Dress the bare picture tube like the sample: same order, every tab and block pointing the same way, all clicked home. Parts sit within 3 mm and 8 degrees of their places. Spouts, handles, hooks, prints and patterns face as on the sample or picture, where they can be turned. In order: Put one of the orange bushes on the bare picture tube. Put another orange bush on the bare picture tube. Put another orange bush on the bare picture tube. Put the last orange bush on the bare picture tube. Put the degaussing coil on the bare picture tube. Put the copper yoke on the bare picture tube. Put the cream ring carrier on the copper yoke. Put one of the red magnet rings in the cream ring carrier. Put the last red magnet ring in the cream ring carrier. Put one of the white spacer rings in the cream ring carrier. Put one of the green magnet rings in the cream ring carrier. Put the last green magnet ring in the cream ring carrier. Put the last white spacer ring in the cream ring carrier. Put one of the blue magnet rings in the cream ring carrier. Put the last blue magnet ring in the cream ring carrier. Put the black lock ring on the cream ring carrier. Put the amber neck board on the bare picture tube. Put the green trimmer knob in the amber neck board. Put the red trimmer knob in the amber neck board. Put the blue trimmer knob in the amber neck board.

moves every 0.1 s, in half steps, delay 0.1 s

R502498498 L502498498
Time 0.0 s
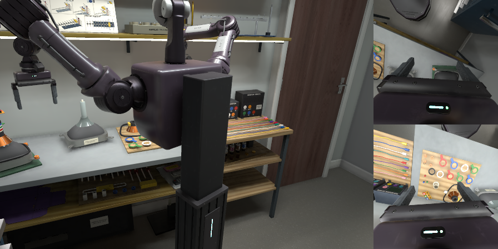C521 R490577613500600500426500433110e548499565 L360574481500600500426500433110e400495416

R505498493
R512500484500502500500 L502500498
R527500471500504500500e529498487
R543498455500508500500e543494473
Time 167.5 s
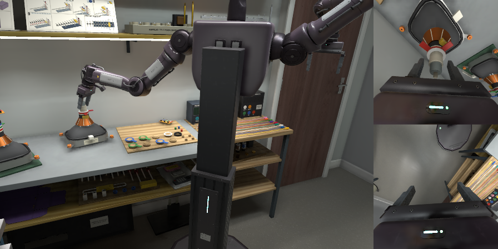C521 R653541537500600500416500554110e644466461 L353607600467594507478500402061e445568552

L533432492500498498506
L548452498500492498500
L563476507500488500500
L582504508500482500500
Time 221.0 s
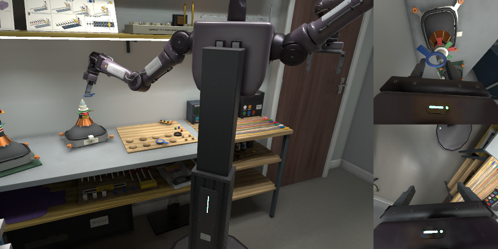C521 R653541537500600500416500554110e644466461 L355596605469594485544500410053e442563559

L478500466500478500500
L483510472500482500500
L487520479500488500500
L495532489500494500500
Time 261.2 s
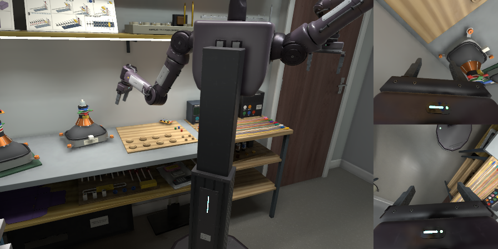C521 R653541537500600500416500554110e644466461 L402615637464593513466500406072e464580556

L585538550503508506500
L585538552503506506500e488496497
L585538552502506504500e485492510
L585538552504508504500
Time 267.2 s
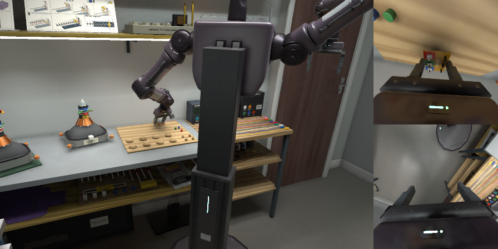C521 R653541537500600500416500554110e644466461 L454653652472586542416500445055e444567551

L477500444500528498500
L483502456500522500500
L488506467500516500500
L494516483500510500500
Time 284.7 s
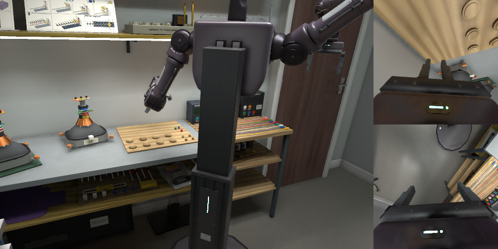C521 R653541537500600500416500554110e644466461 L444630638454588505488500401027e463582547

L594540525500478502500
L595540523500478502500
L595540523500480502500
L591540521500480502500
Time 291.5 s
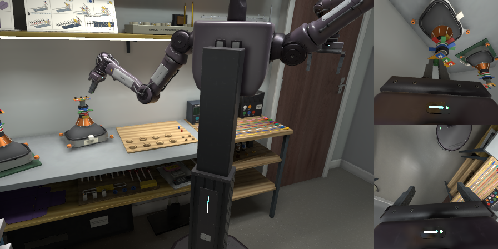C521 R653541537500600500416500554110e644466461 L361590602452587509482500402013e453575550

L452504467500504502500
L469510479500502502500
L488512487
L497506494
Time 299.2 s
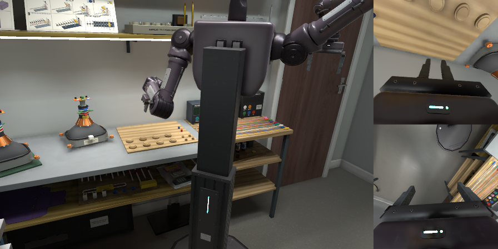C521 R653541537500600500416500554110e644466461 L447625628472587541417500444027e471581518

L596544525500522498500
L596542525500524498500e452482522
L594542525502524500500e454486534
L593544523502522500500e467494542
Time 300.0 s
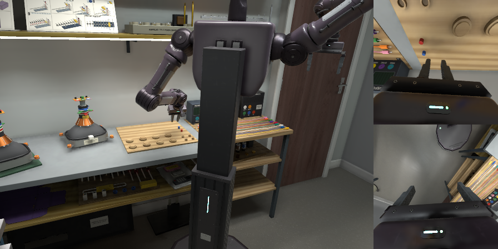C521 R654541537500600500416500554110e644466461 L488645640487587548404500474027e457578534

L548542512500512500500e508510535
L527534507e509506521
L510522501502502498500
L502510498
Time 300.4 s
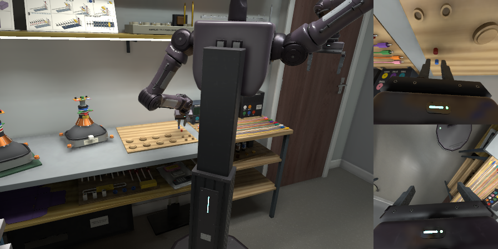C521 R654541537500600500416500554110e644466461 L495652642489587549402500479027e458579539

hold
hold
hold
hold
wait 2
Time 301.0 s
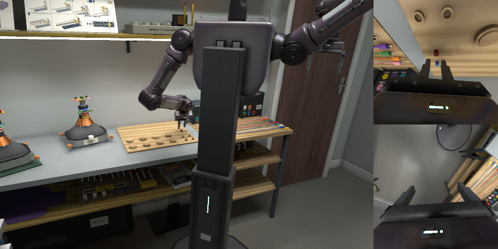C521 R654541537500600500416500554110e644466461 L495653642490587549402500479027e459579539

L498500500
hold
L498500498
L498500498
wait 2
L498506498
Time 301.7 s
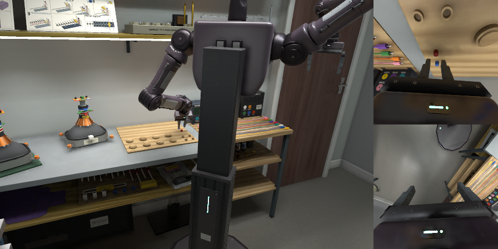C521 R653541537500600500416500554110e644466461 L495653642490587549402500479027e459579539

L500514496
L500524496
L500532498500502502500
L500528498
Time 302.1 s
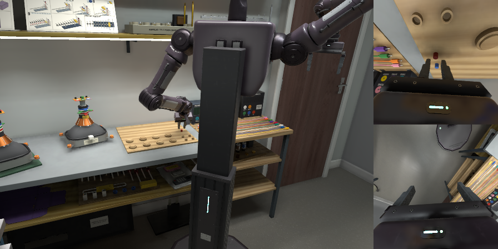C521 R653541537500600500416500554110e644466461 L495657642490587549402500479027e459580541

L500518498500500500500
hold
hold
L498500498500500500473
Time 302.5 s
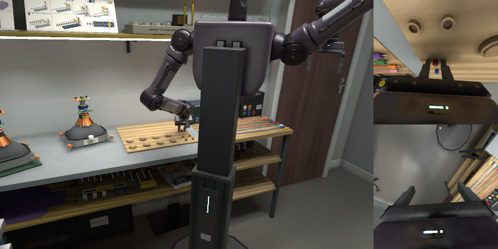C521 R654541536500600500416500554110e644466461 L495661642489587549402500480027e460580541

hold
hold
hold
hold
hold
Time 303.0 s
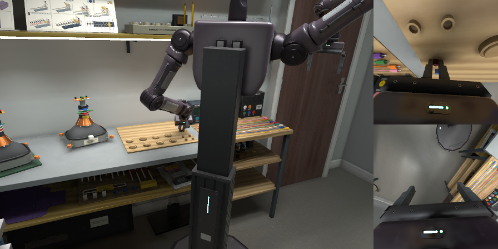C521 R654541537500600500416500554110e644466461 L495661642489587549402500480013e460580541

hold
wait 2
L500490498
L498478498
L494458499500498500500
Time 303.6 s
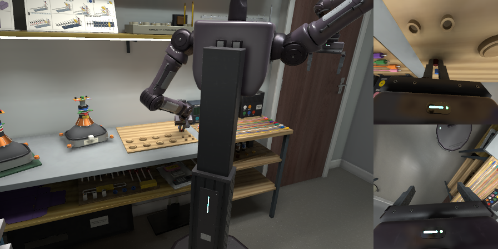C521 R654541537500600500416500554110e644466461 L495660642489587549402499480013e459580540

L488444497500496500500
L467446490500490500500
L444452483500482500500
L421454477500474500500
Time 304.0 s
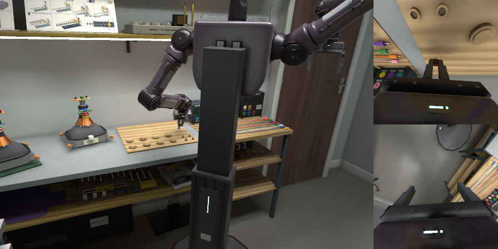C521 R654541537500600500416500554110e644466461 L489649640486587548404499474013e457578534

L408456475500470500500e495492454
L402456471500468500500e503494453
L402454471500466500500
L404454473500466500500
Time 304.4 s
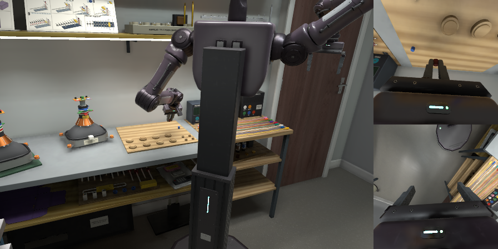C521 R653541536500600500416500554110e644466461 L469638634476587544412500452013e459577523

L404454473500468500500
L402454471500468502500
L402452471500468502500
L404454471500468500500
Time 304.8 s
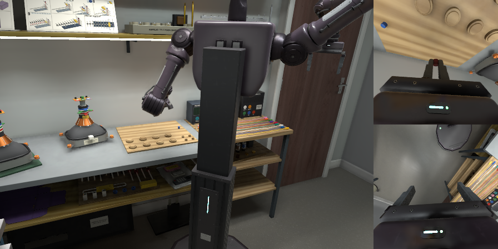C521 R654541537500600500416500554110e644466461 L448628628466587536427500432013e469581518

L404454471500468500500
L404454471500468502500
L404454471500468502500
L402454469500468500500
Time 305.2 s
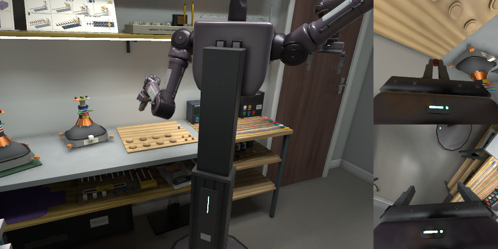C521 R654541537500600500416500554110e644466461 L427618622458587527445500416013e477585524

L404452469500466500500
L404452471500468502500
L404452471500468502500
L404454469500468500500
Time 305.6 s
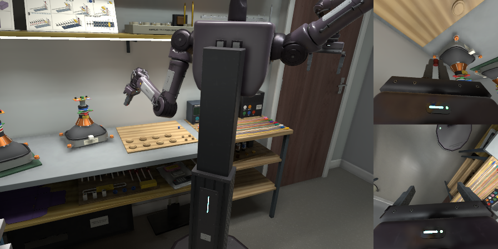C521 R653541537500600500416500554110e644466461 L405608615453587516468500405013e474586534

L406454469498468500500
L406452469498468500500
L408452469500468502500
L414458470500470502500
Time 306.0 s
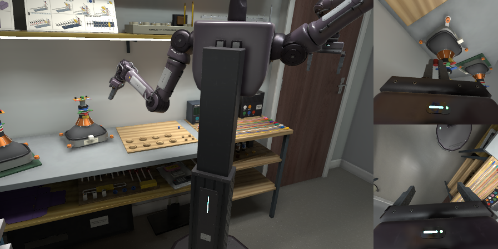C521 R653541537500600500416500554110e644466461 L384598608451587503492499400013e462581542

L418462469500472502500
L419470465500472500500
L421480461500472500500
L423490461500474502500
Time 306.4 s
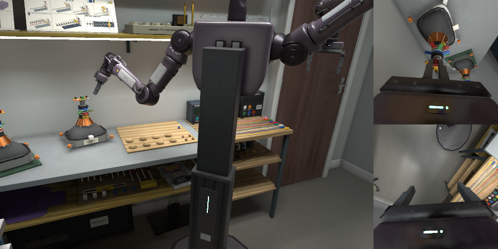C521 R653541537500600500416500554110e644466461 L365591601452587492515499401013e450573546

L429496462500476502500
L441500465500480502500
L452504469500484502500
L469510479500490500500
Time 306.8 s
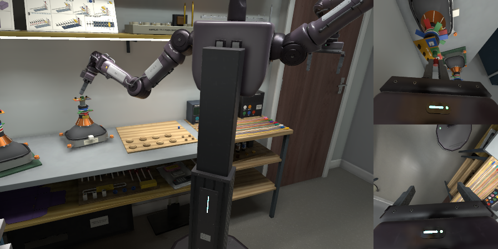C521 R653541537500600500416500554110e644466461 L350591594453587484532499405013e443566547

L487512489
L497508494500498502500
hold
hold
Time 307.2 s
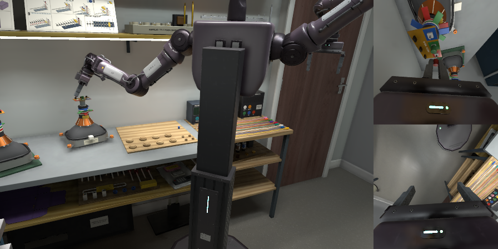C521 R653541537500600500416500554110e644466461 L347593592453587482535500406013e442566547

hold
hold
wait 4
L504498496
L504496496
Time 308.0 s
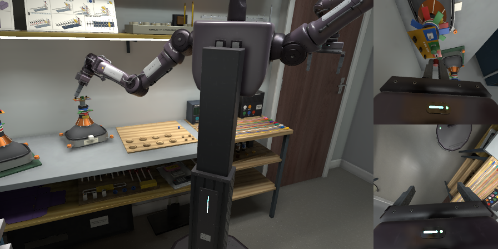C521 R653541537500600500416500554110e644466461 L347593592453586482535500406013e442566547

hold
hold
L502498498
hold
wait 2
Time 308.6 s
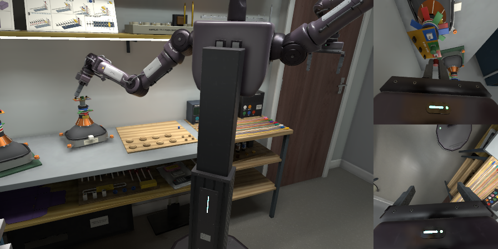C521 R653541537500600500416500554110e644466461 L348593592453587482535500406013e442566547

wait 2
L502504496
L502510498
L502514498
L502512496502500500500
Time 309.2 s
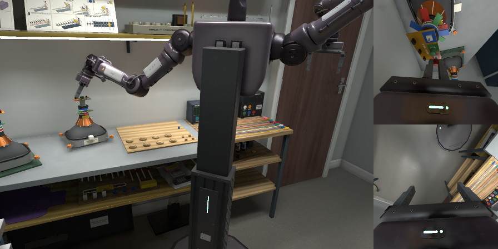C521 R653541537500600500416500554110e644466461 L348595592453586482535500406013e443566547

L502510496
L502508498
hold
L500506496
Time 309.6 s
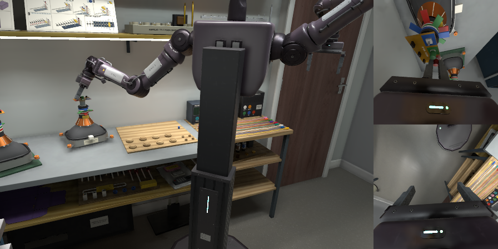C521 R653541537500600500416500554110e644466461 L348597592453586483535501406013e443567546

hold
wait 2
L500514496
L500522496
L500528496
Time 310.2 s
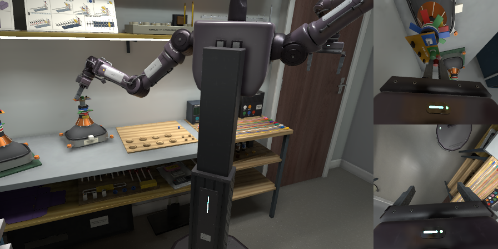C521 R654541536500600500416500554110e644466461 L348597592452586483535501406013e443567546

L500534496
L500536496
L500534496
L500524496
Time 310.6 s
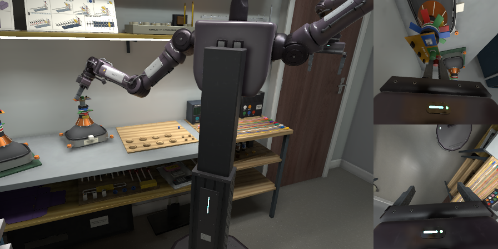C521 R654542536500600501416499554110e644466461 L348597592451586483535502406013e443567546

L500514496
L502502496
L502494498
L502492498500500498500
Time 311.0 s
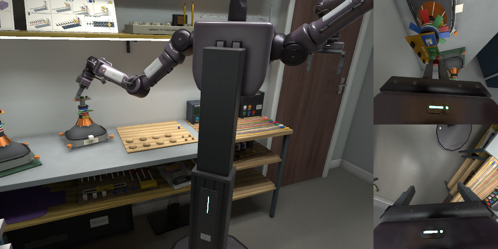C521 R653541537500600500416500554110e644466461 L348597592453587483535500406013e443567547

hold
hold
L502492498500500500510
hold
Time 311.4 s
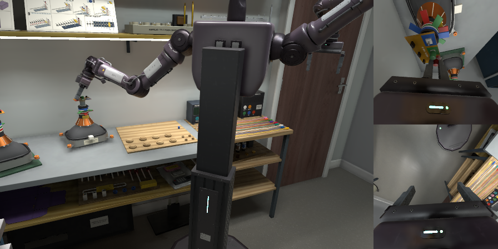C521 R653541537500600500416500554110e644466461 L348597592454587482535500406013e443567547

hold
hold
hold
L504498496
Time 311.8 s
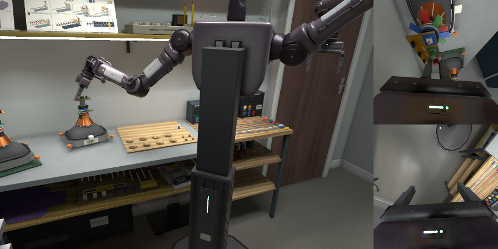C521 R653541537500600500416500554110e644466461 L348596592454587482535500406023e443566547

hold
hold
hold
hold
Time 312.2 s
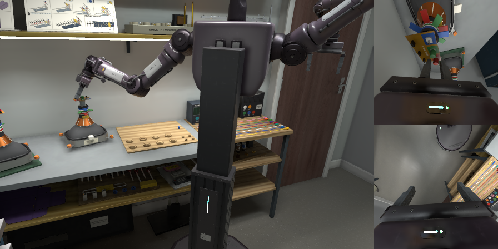C521 R653541537500600500416500554110e644466461 L348596592454587482535500406023e443566547

hold
L502486496
L504476498
L510472503500504502500
